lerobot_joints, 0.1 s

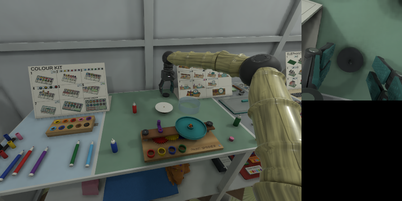R joints 113 34 57 67 -64 -81 28, 933 -309 853, 0 0 -100, 4 100 0, 68. Torso joints 435. Base. Camera 137 -20 1304, 82 -18 -54, -21 -98 0
{"j1.pos": 113.5, "j2.pos": 34.0, "j3.pos": 57.5, "j4.pos": 67.3, "j5.pos": -64.4, "j6.pos": -81.1, "j7.pos": 27.7, "grip.pos": 60, "t1.pos": 434.8, "forward.pos": 0.0, "left.pos": 0.0, "turn_left.pos": 0.0}

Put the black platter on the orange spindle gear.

{"j1.pos": 113.1, "j2.pos": 33.8, "j3.pos": 57.4, "j4.pos": 66.7, "j5.pos": -64.5, "j6.pos": -80.8, "j7.pos": 27.4, "grip.pos": 60, "t1.pos": 434.7, "forward.pos": 0.0, "left.pos": 0.0, "turn_left.pos": 0.0}
